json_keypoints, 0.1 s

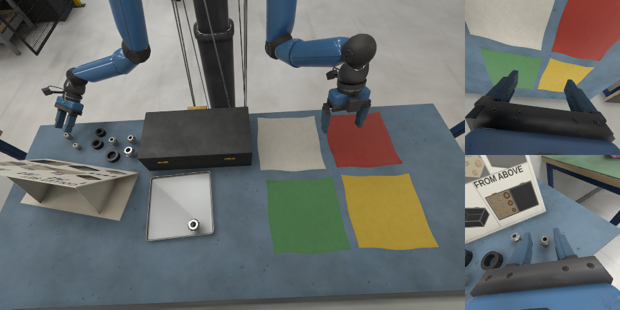R 228 -681 67, 75 -43 -50, -50 -86 0, 44. L 445 382 228, 32 12 -94, -2 99 12, 94. Base. Camera 806 29 788, -46 0 -89, 8 100 -4
{"right": {"points": [138.0, -628.6, 127.6, 243.7, -653.0, 67.3, 211.5, -708.3, 67.0]}, "left": {"points": [406.5, 368.1, 340.6, 444.3, 438.6, 234.5, 446.5, 325.4, 221.3]}, "base": [0.0, 0.0, 0.000]}

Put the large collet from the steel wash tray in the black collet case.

{"right": {"points": [145.3, -620.4, 160.7, 249.0, -642.4, 96.0, 219.1, -698.9, 98.8]}, "left": {"points": [406.6, 368.5, 340.5, 444.3, 438.9, 234.3, 446.5, 325.7, 221.2]}, "base": [0.0, 0.1, 0.000]}
